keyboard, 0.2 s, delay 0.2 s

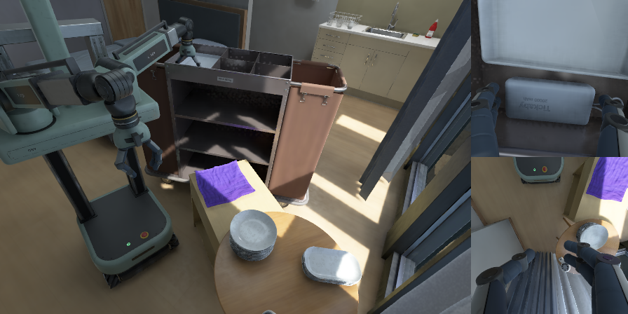R -237 481 502, 9 99 -5, 76 -4 65, 45, tips 0 -32 145, 12 30 147, -12 30 147. L -242 521 1385, -1 100 7, 99 2 -17, 126, tips 0 84 140, 12 -83 142, -12 -83 142. Camera 1594, 4 64 76, 100 -6 0

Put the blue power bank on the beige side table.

R> x1 L> f1
